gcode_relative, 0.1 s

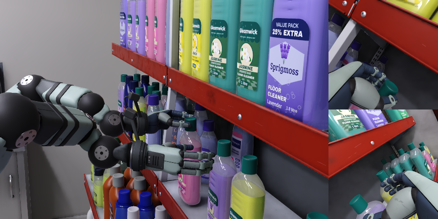R 640 -149 217, 96 26 -9, 26 -97 0, 59, tips 13 4 104, 18 76 105, 3 75 105, -10 76 102. L 695 53 226, 77 -63 -9, -64 -77 -3, 25, tips 13 -20 104, 18 -57 105, 3 -58 105, -10 -58 102. Camera 318 -917 513, 29 93 -24, 95 -30 1

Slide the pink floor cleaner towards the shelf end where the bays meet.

T1 G91 G1 X0.0 Y0.0 Z0.0 A0.0 B0.0 C0.0 S60.1
T2 G91 G1 X-0.9 Y2.0 Z-1.7 A0.1 B-0.2 C0.0 S10.3
